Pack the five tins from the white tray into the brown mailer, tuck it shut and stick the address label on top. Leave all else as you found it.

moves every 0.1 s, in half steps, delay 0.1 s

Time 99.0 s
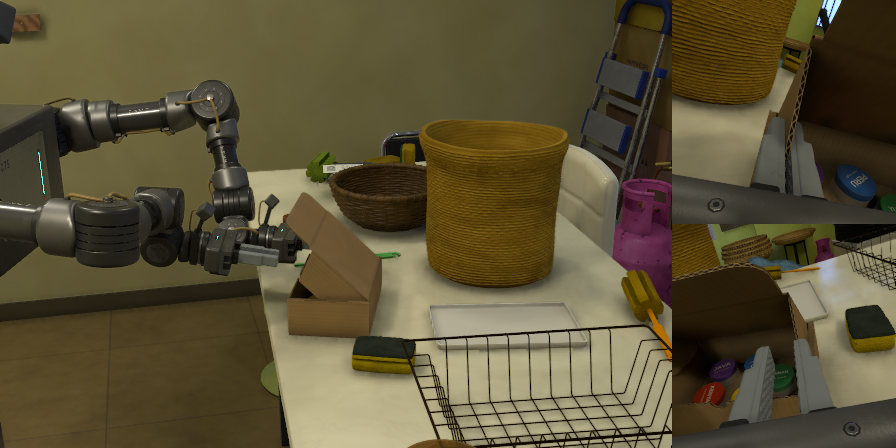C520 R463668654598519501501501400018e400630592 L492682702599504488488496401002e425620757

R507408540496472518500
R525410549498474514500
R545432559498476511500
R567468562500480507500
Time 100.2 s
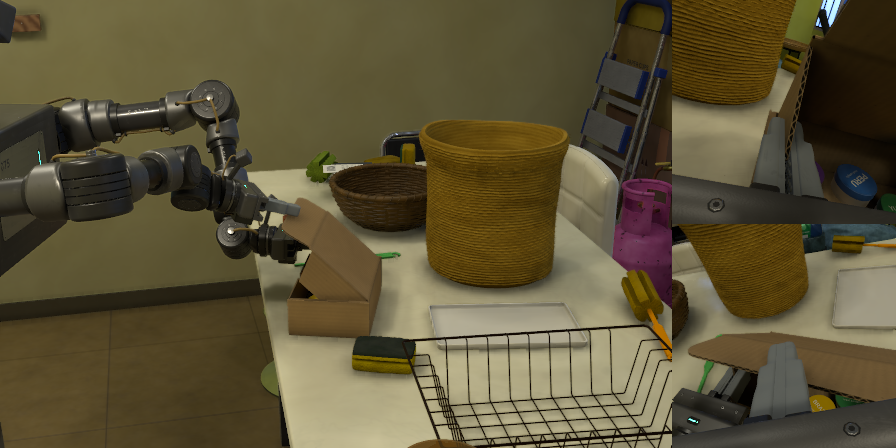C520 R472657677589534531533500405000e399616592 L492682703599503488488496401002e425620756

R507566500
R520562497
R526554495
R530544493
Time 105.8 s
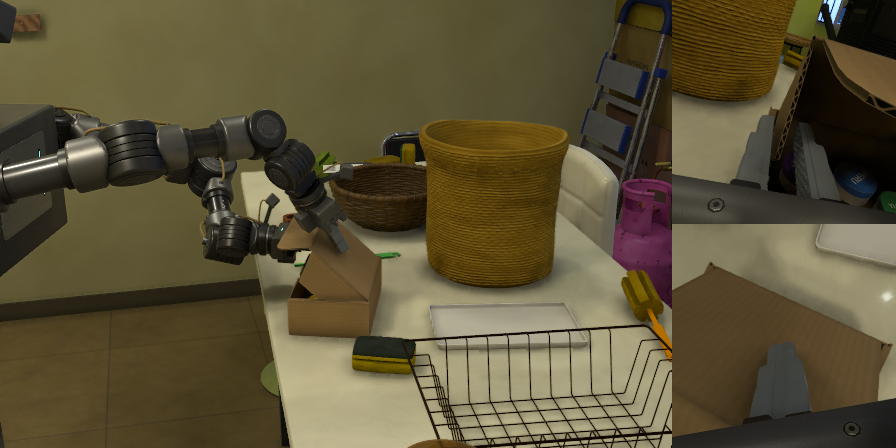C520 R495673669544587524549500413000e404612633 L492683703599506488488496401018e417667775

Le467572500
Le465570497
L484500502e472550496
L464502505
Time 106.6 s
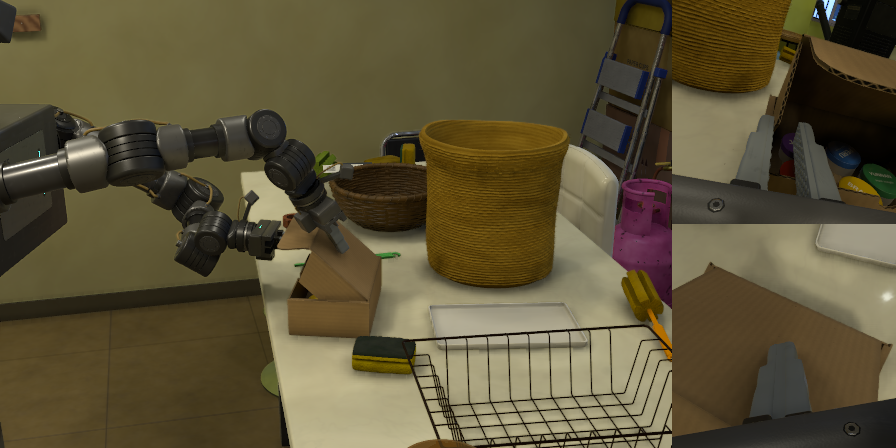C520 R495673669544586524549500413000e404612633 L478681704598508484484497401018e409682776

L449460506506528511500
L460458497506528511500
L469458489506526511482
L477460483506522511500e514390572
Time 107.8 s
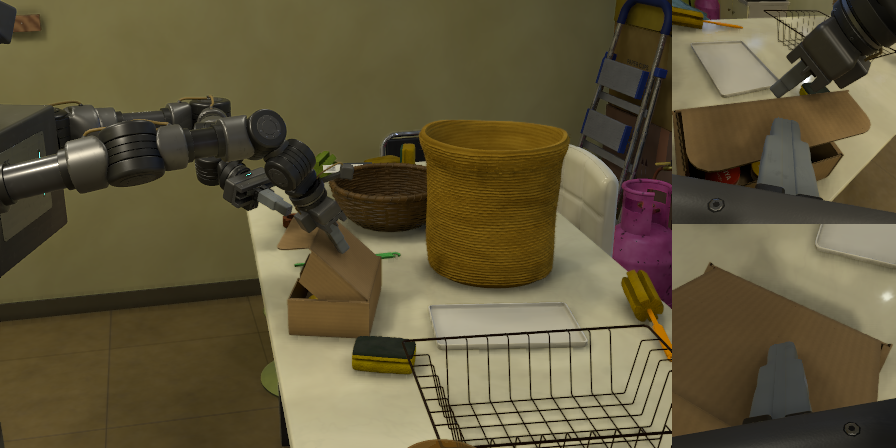C520 R495673669544587524548500413000e404612633 L469658685574532441438500422000e417635794

L510500470502506503500
hold
hold
L500500500
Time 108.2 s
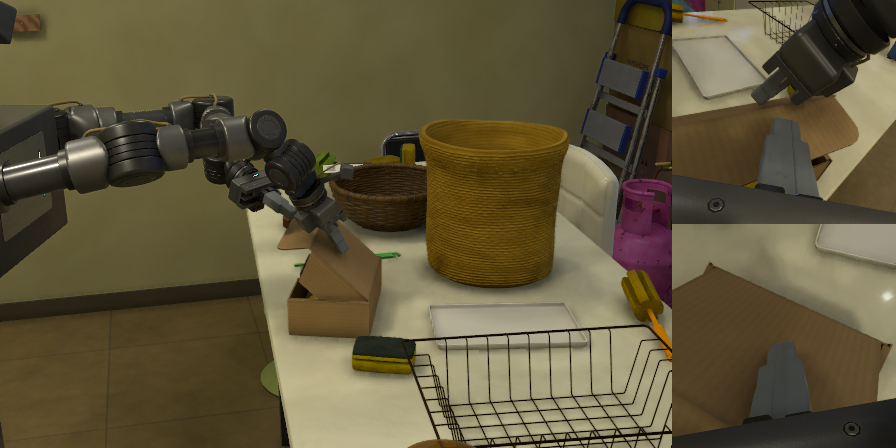C520 R495673669544587524548500413000e404612633 L471658680571534438435500424000e420633788

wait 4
L502502499
hold
hold
hold
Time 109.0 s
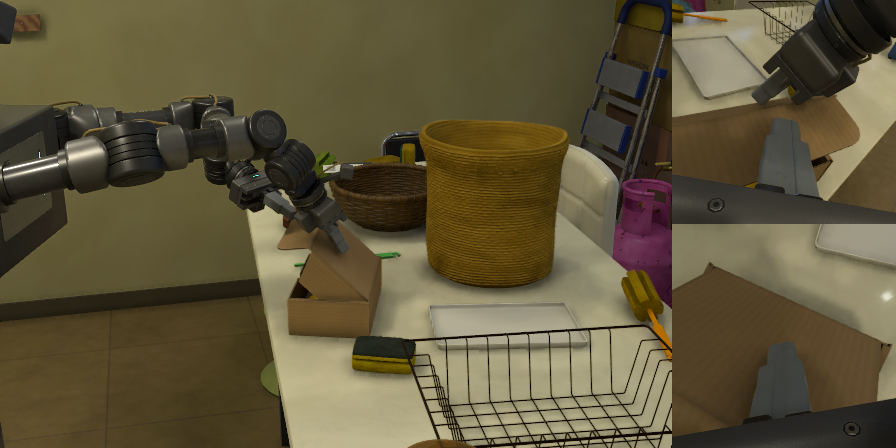C520 R495673669544587524548500412000e404612633 L471658680571534438435500424000e420633788

R499502498 L500522500
L500542500
L500550500
R497502500 L504538499498500497500
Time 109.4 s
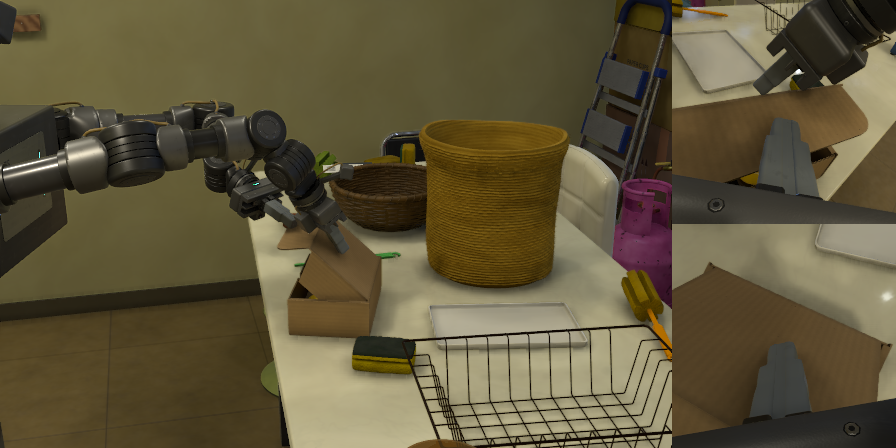C520 R495673669544586524548500412000e404612633 L471663680571534439435500424000e420637789

L509534498496500495500
R499502498 L513534498496500495500
R499502498 L518530497496500495500
L520530497496500495500
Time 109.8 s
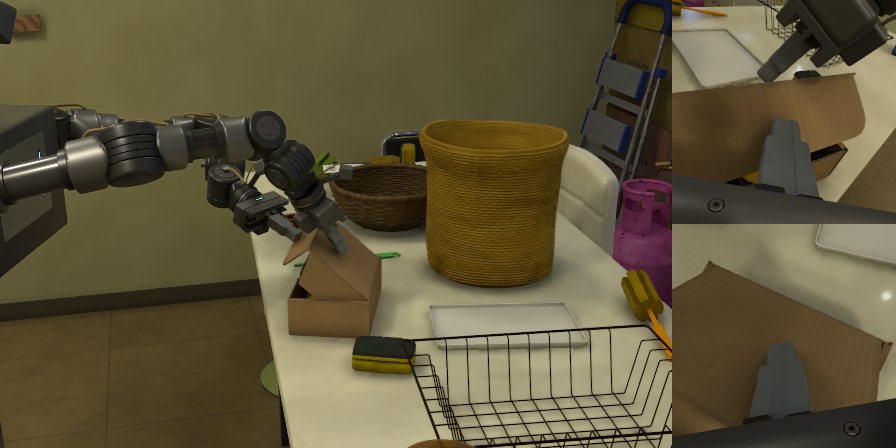C520 R494673669544587524548500412000e404612632 L473671680572530437434500424000e419646789

L524528495491500492500
R500502500 L525526496486500485500
R498502501 L525522496483500480500
R498504501 L525520496481500479500
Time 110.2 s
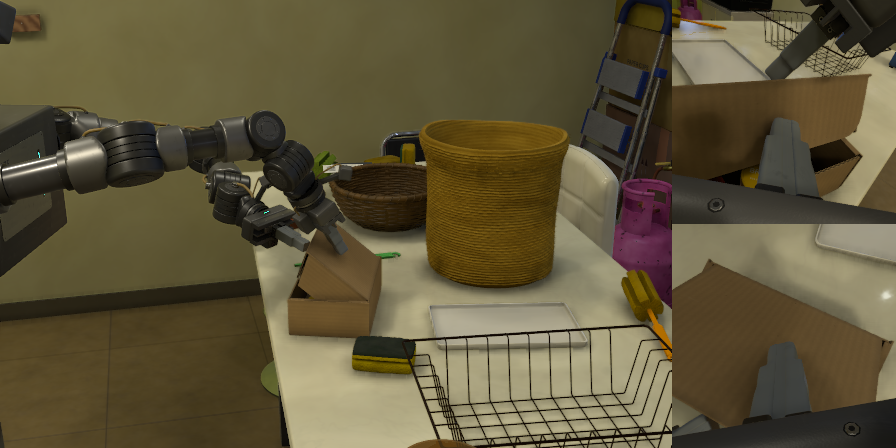C520 R494673669544587524548500412000e404612632 L477675679574520435434500425000e417653789

R497504500 L522518496483498480500
R497506500 L517518500489498486500
R496510501 L508522501495498494500
R494514502 L501522502
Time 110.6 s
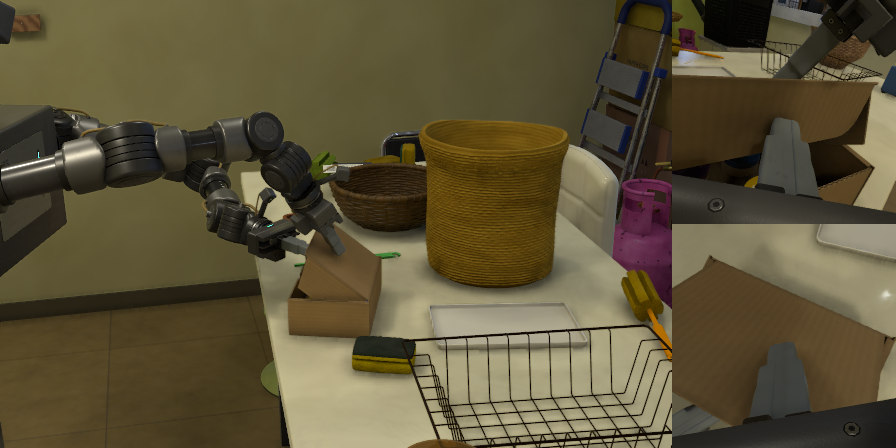C520 R493674669544586524548500412000e404612630 L479678679575503434434500425000e414665787

R492516503 L495526504
R491518502 L492524503
R492518503 L492526503
R492520503 L492524503500500500500
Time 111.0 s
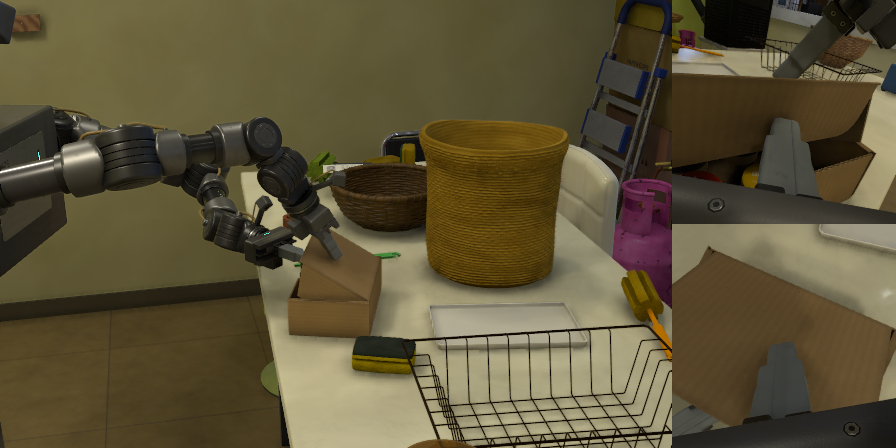C520 R491677670544586524548500412000e404613626 L477682679575504434434500425000e413669787

R492520503 L492522503
R492520503 L492518503
R492520503 L492512503e497502500
R492520503 L492504503e500498500
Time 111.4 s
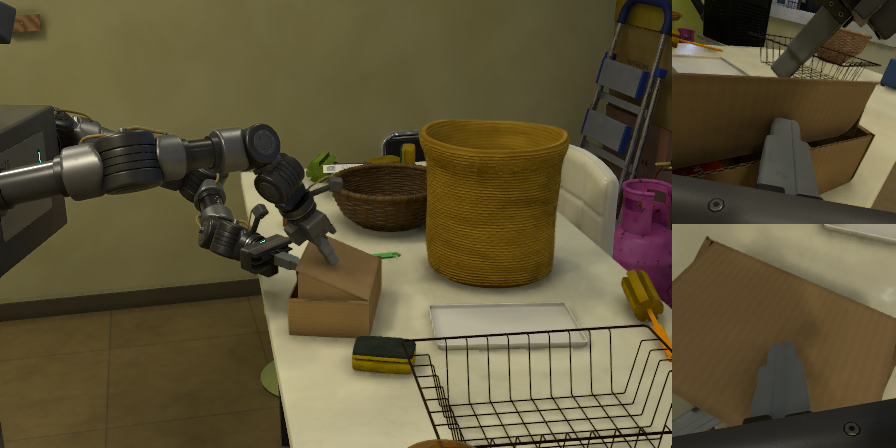C520 R490680670544586524548500412000e404613624 L475686679575504434434500425000e412671787

R494516502
hold
L504494499
hold
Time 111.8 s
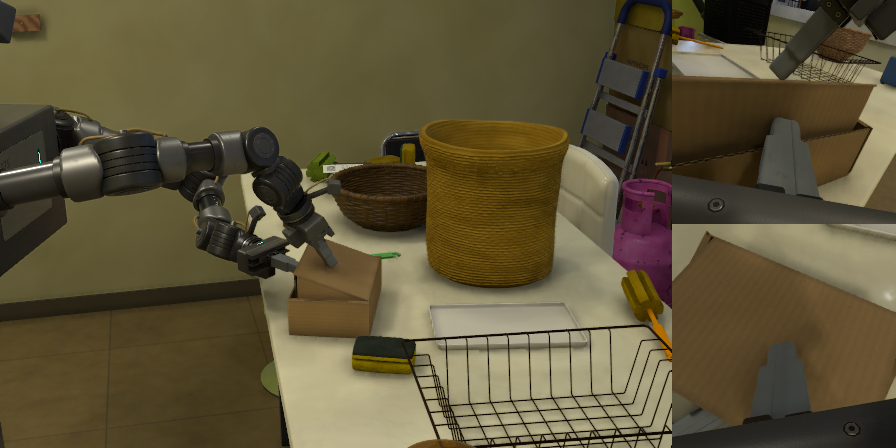C520 R489681670545586524548500412000e405614623 L474687680575504434434500425000e411671787

hold
R497522500500498503500 L493490510
R497532500 L479482521
R498530501 L465466534
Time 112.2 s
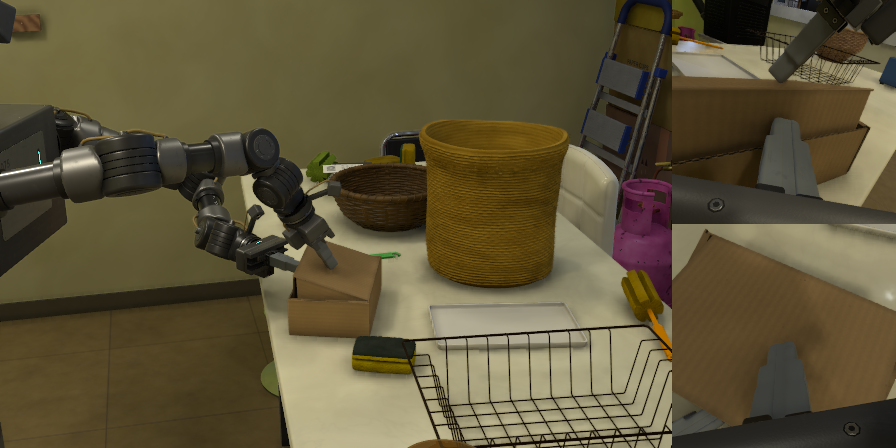C520 R489684671544587525549500413000e405616623 L471685682575504434434500425000e410671790

R503514500 L457452540
R501514502 L459438539
R498524501 L466432531
R500528503 L477444520
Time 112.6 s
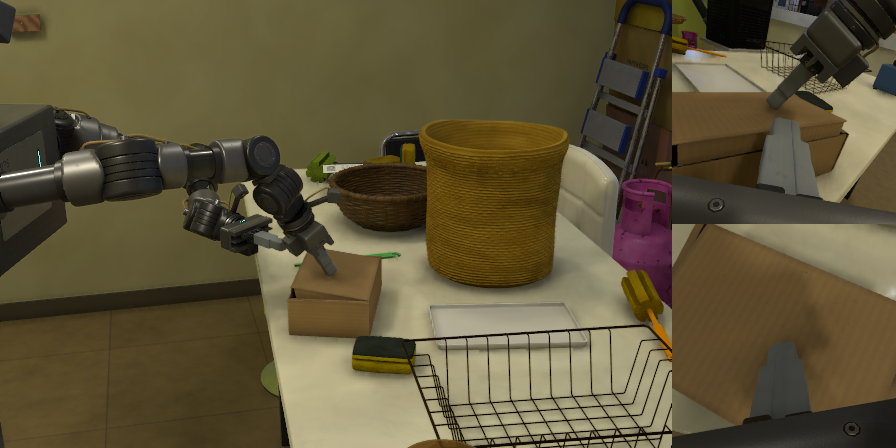C520 R488686671544587524549500413000e405617623 L464675689575504434434500425000e408667798

R500526503 L485460514
R500520503 L492480506
R500520503
hold
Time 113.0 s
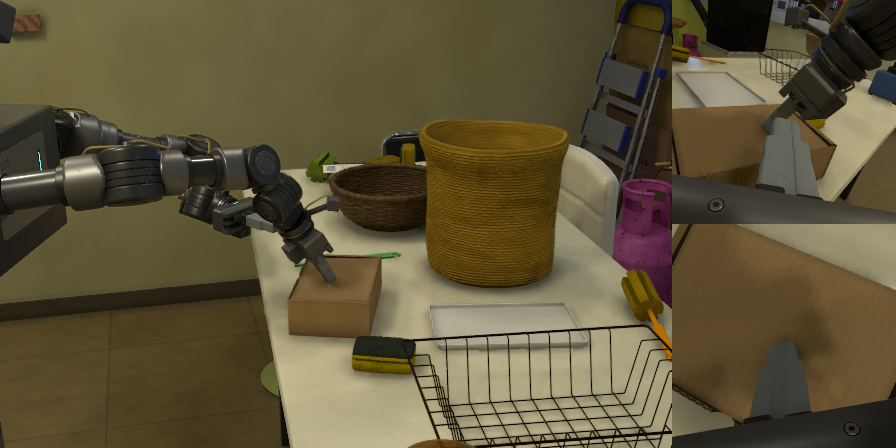C520 R488689671544586524549500413000e405619622 L461668691575503434434500425000e408662802

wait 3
L503502500
L506502501
hold
hold
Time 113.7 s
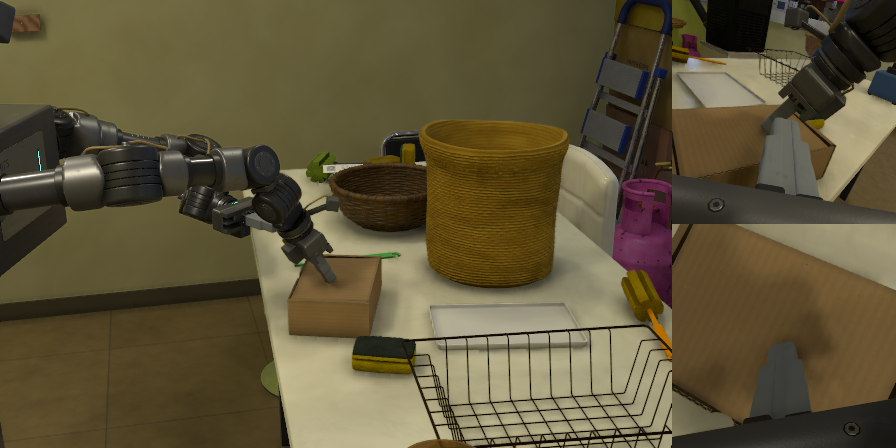C520 R488689671545586524549500413000e405619622 L461668691575503434434500425000e408662802

L503502500
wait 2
R500496503 L505504524495496504528e492496516
R501474502500496500500 L507504550489492508500e480496533
R506458498500490493500 L509506581481488512500e463500553
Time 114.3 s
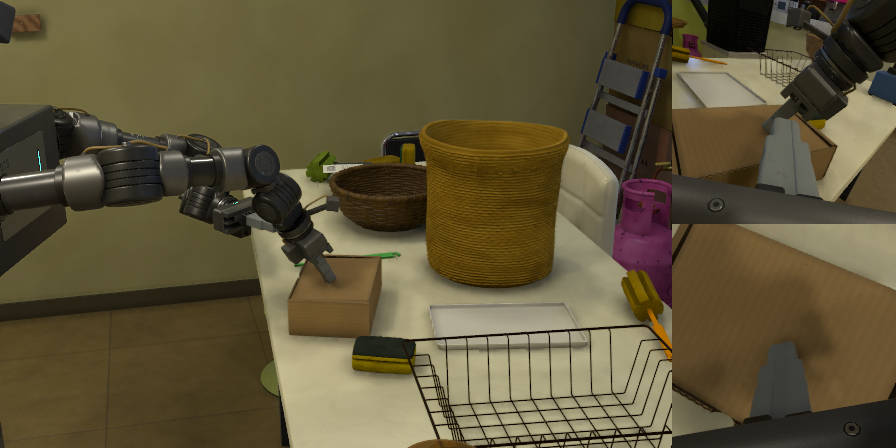C520 R488689671544586524549500413000e405619622 L461668693576503435435499424000e407662803

R508454491496482485500 L509506601477486513500e451500565
R511468484496474478500 L507506612475484514500e443496571
R514480482496472475500 L510506613474482515500e442492566
R517490480496470475500 L514510615474482515500e441484565
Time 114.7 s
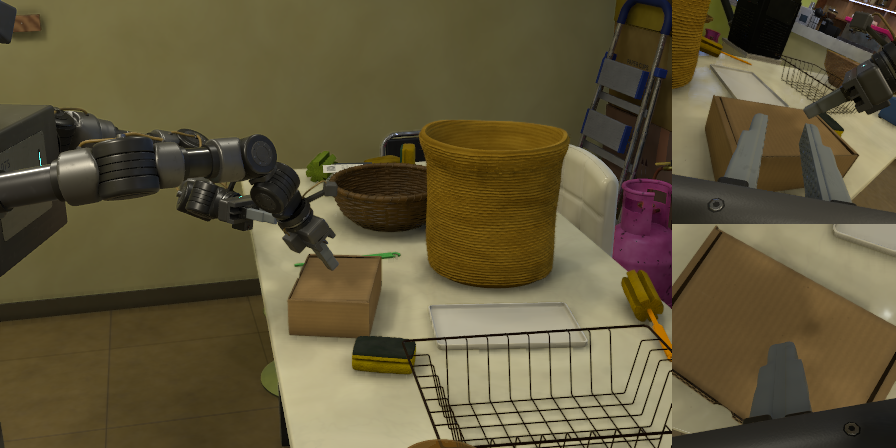C520 R490681670549583528559493419000e404614617 L463669712582501442443482420028e398661816

R517492482495470476500 L514508615474484515500
R514492485495470476500 L513508616474484515500
R512490486496472475500 L510508616474482515500
R512490483496472475500 L510510616474482515500
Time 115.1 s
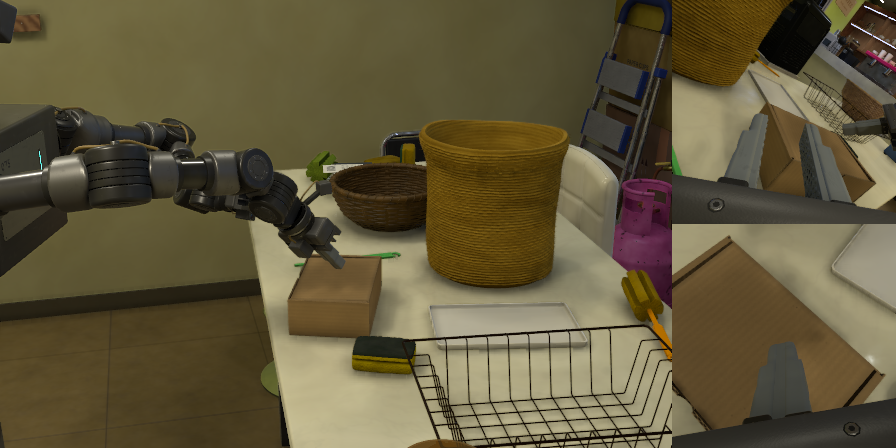C520 R493679666555575537572479434000e403615607 L465671736588500452456460419028e385657829

R514490482497472477500 L511510614474482515500
R512492486497474480500 L511510614474482515500
R510494490498480484500 L511508617474482515500
R504496495498490491500 L510510616475484517500
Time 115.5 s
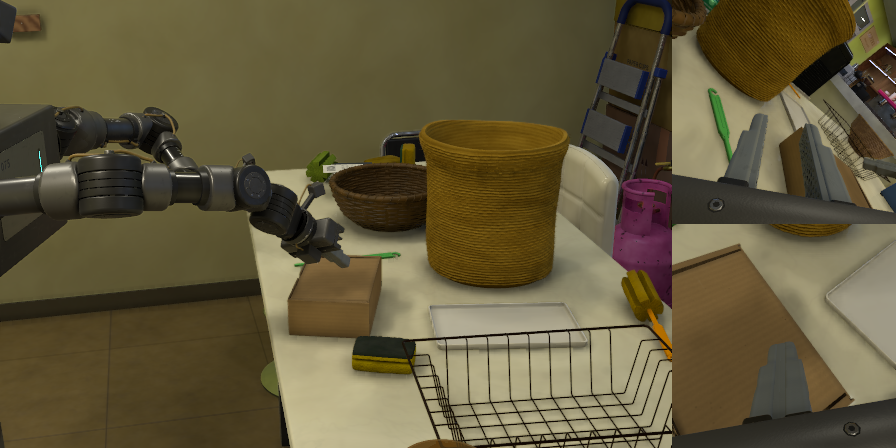C520 R496677663559566546579465450000e401617600 L467673760593502463471441424028e373651838

L511510617475484517500
L510510616474482515500
L510510616474482515500
L509512614474482515500
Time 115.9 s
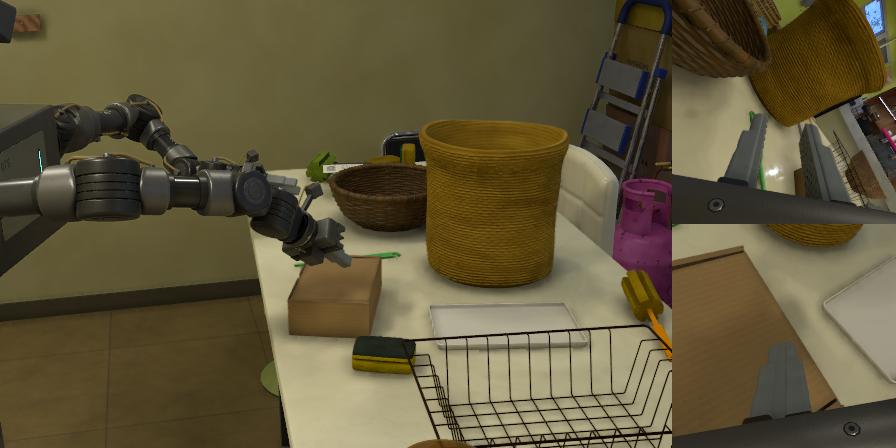C520 R496677662559564549580462453000e401617599 L469675784596506474487426434028e362644843

L510512616474482515500
L510510616474482515500
L509510614475484517500
L508512617475484517500
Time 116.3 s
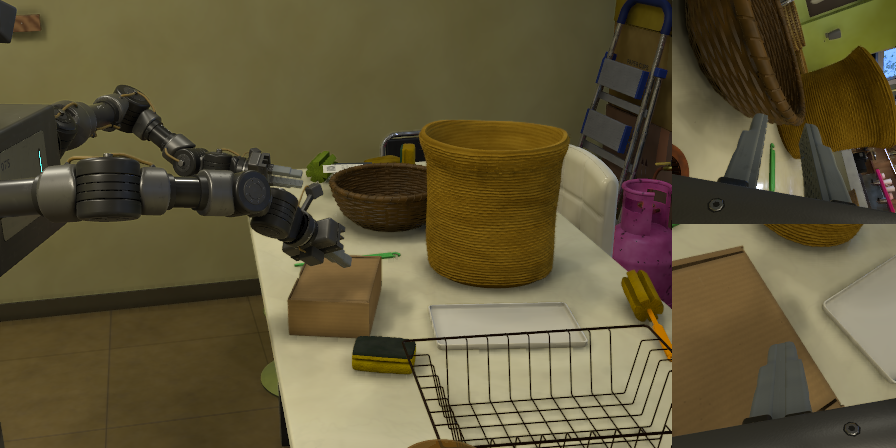C520 R496677662559564549580462453000e401617599 L471678808598513484503414449028e355638846

R500500500 L509512614474482515500
L509512614474482515500
L507512615473482518500
L506510614475482517500
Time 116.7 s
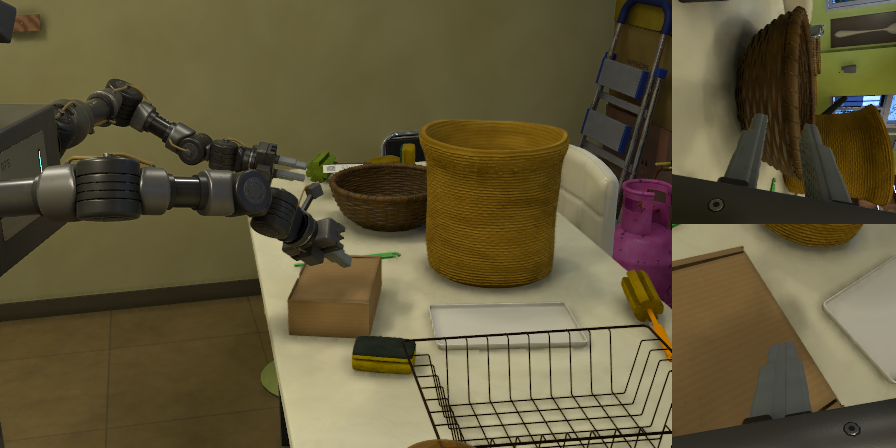C520 R496677662559564549580462453000e401617599 L473680832597521493518407468028e351635847

L507510612475482517500
L508512610474484515500
L507510605475484514500
L505508586481486512500
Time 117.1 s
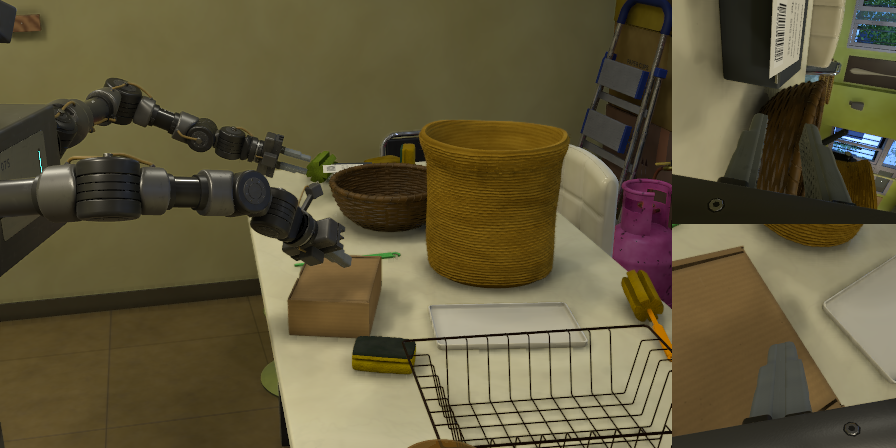C520 R496677662559564549580462453000e401617599 L474683856595531499531406488028e351634847

L505506559487490510500
L502504529
L499500508498498501500
hold
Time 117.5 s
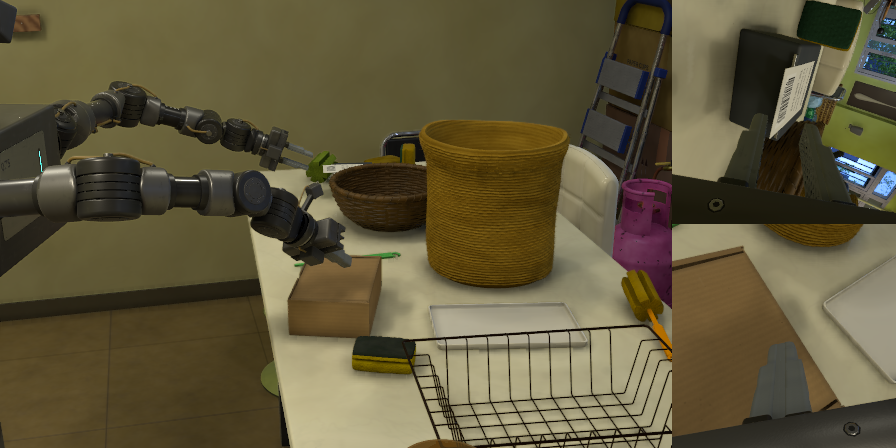C520 R496677662559564549580462453000e401617599 L475684869593538502538407501028e354636847

hold
hold
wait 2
R502500499 L499498498
hold
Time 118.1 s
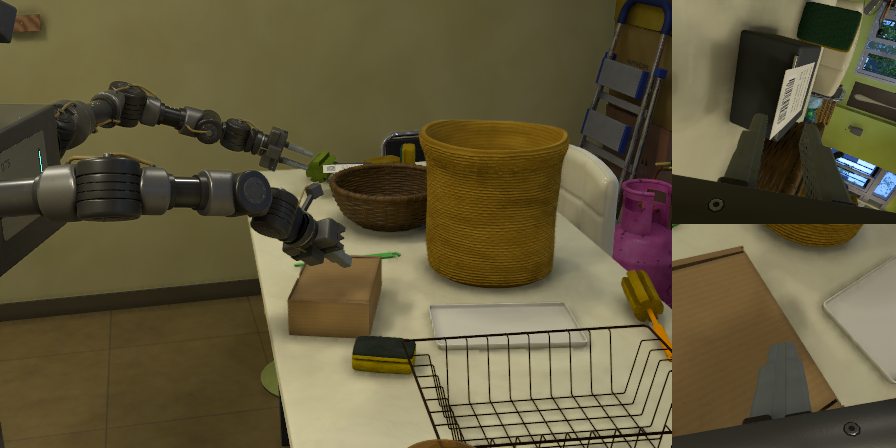C520 R496677662559564549580462453000e401617599 L475684869593537502537407501028e354636847

R500502500
hold
R500500500
hold
L507502500501500494496
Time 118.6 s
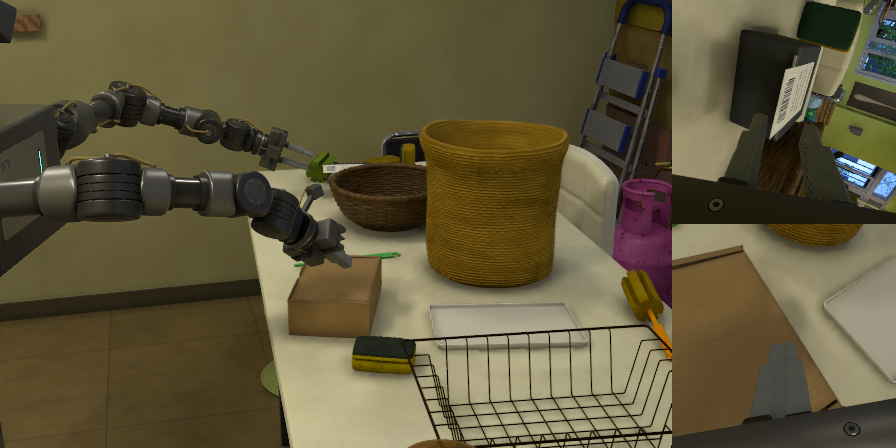C520 R497677662559564549580462453000e401618599 L475684869593537502537407501028e354636847

L524510499501500484500
L540518497500500477500
L549520498500500477500
L546518498500500483500
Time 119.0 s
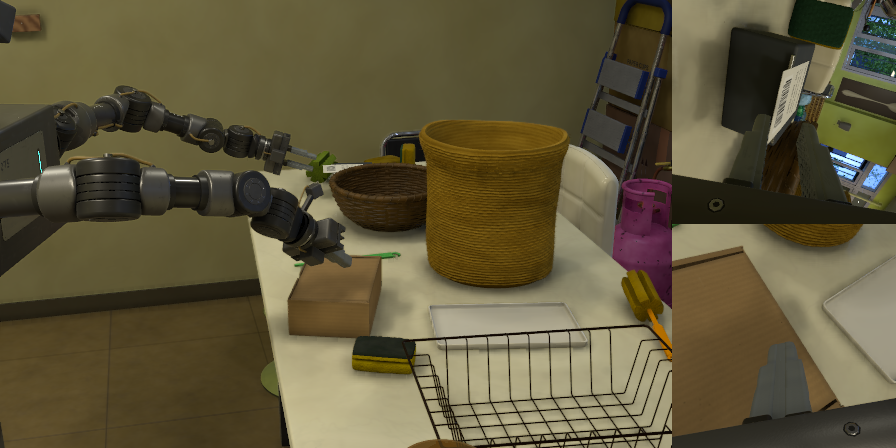C520 R497677662559564549580462453000e401618599 L479686869596529502529404500024e359640845

L539510498
L526504498
L513500500500498497500
L503500500
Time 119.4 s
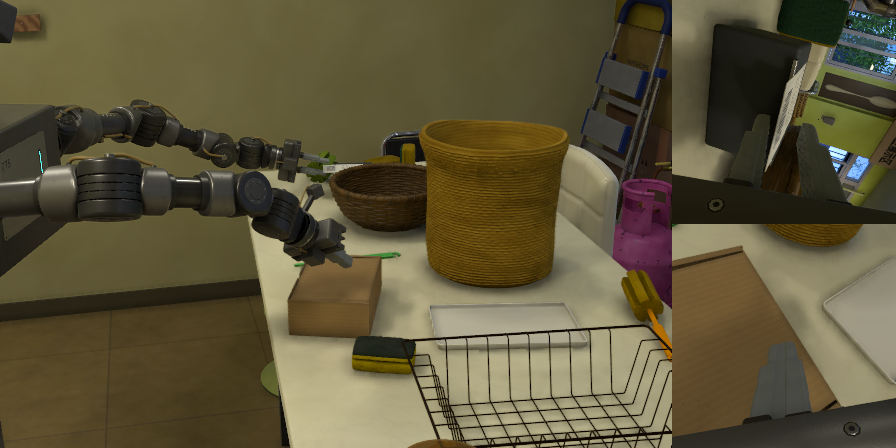C520 R497677662559564549580462453000e401618599 L487688869598522502522402501024e367648841

hold
L500498500500500500476
hold
hold
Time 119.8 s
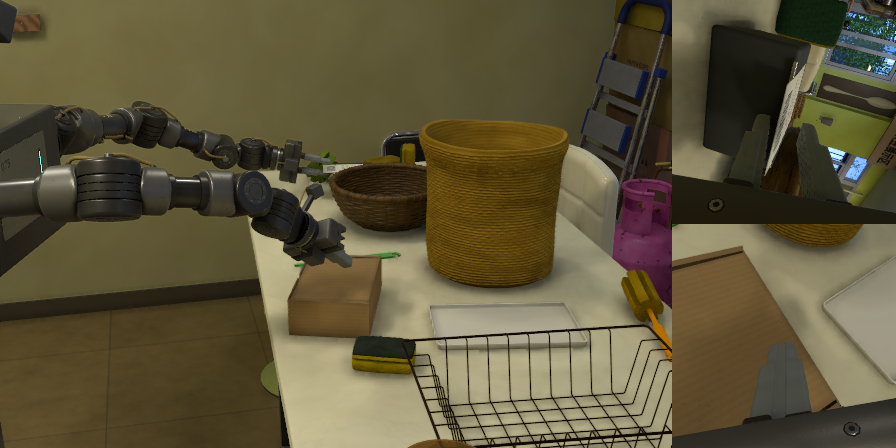C520 R497677662559564549580462453000e401618599 L488689869598521502521402501020e367649841

hold
hold
hold
hold
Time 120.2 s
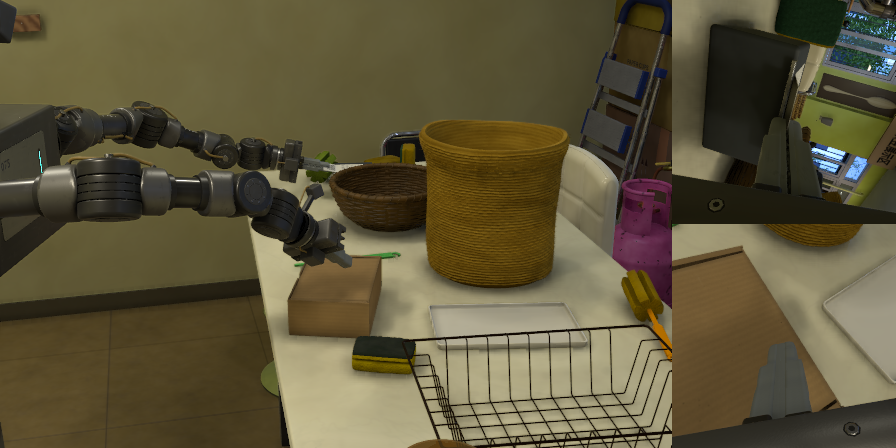C520 R497677662559564549580462453000e401618599 L488688869598521502521402501000e367649841

hold
L494478499
L490454500
L484430499
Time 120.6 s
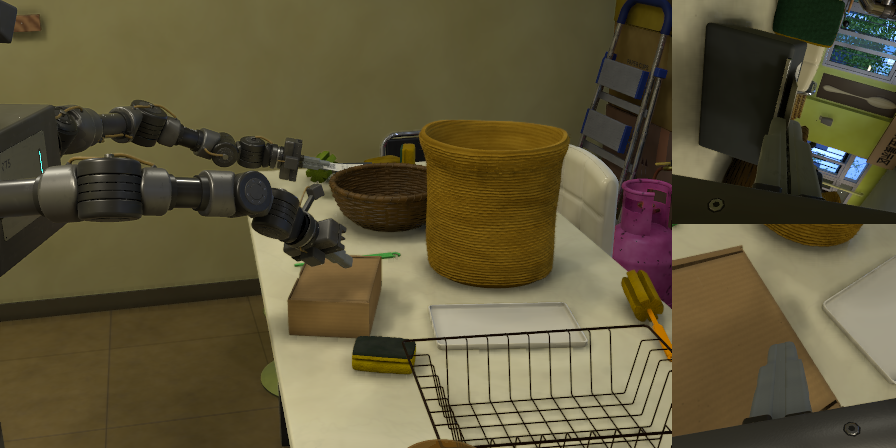C520 R497677662559564549580462453000e401618599 L488686869598521502521402501000e367648841

L483418498
L484414495
L486418488
L490434460
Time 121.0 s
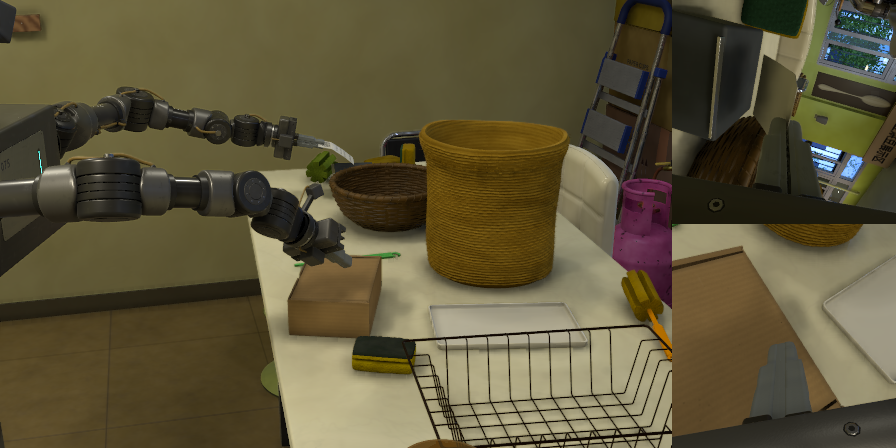C520 R497677662559564549580462453000e401618599 L484670868598520503520402501000e360639845

L496448428501502502500
L501466402500504503500
L505478391
L507486384
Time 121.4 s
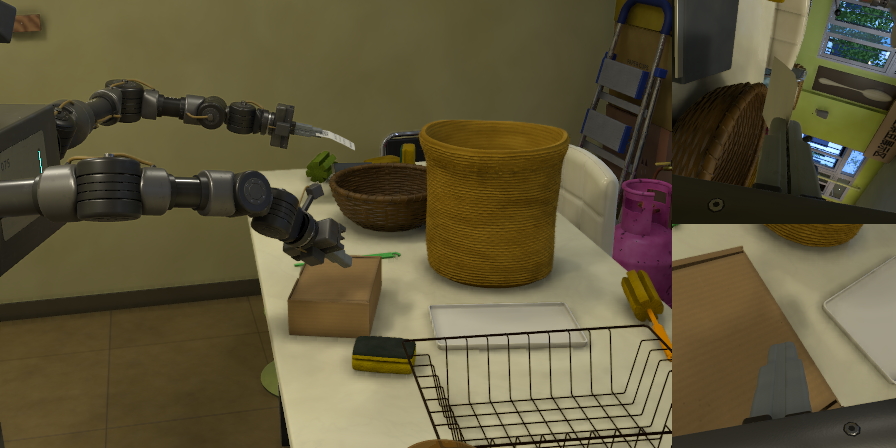C520 R497677662559564549580462453000e401618599 L484660853598522501522402500000e354634847

L507488384501504502500
L506488385
L506490385501504502500
L505494384
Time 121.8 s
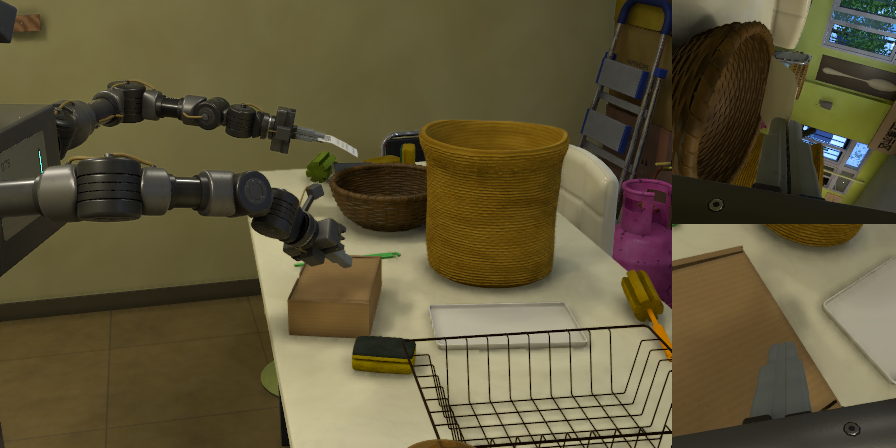C520 R497677662559564549580462453000e401618599 L485658826597523500523403499000e357635846

L505494384498504501500
L502498383498504501500e545512483
L501498386500504503500e550510480
L500500384e556516475
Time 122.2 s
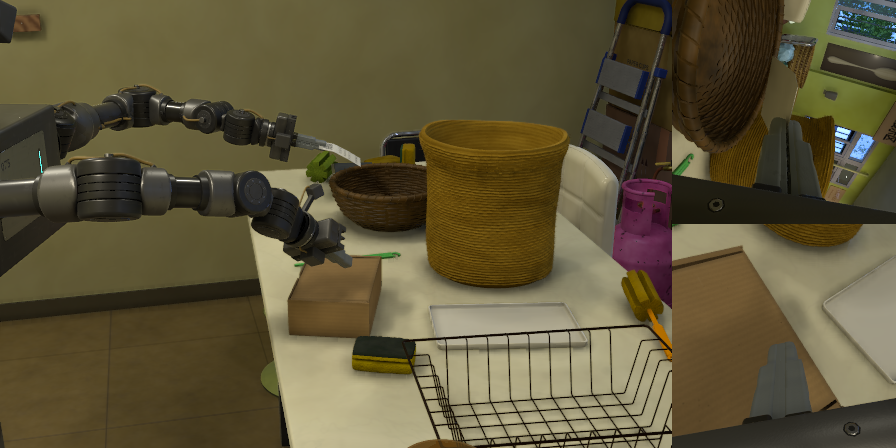C520 R497677662559564549580462453000e401618599 L486657802597524497524403499000e366638843

L500502384501502502500e561518471
L502502383501502502500
L500504384500504503500
L497506384
